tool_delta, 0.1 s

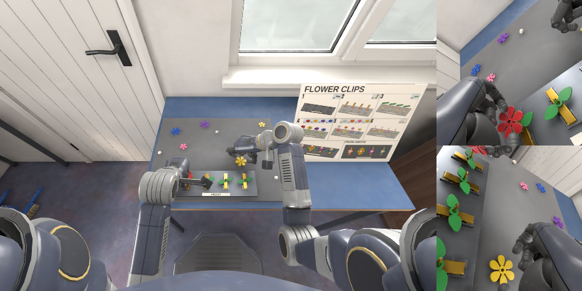R 92 606 339, 0 100 0, -92 0 38, 28, tips 16 17 107, 16 77 108, 6 43 74, -10 41 66, -21 39 60. L -114 575 248, 0 100 0, -1 0 -100, 19, tips 17 -23 107, 17 -69 108, 6 -45 63, -11 -43 56, -22 -42 51. Base. Head 0 56. Camera 628, 0 83 56, 100 0 0

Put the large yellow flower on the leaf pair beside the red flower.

R500500504500500500499t500501500i500500500m500500500r500500499l499500499 L500501502500500501485t499496498i501505498m500500500r500500500l501501500 E500500
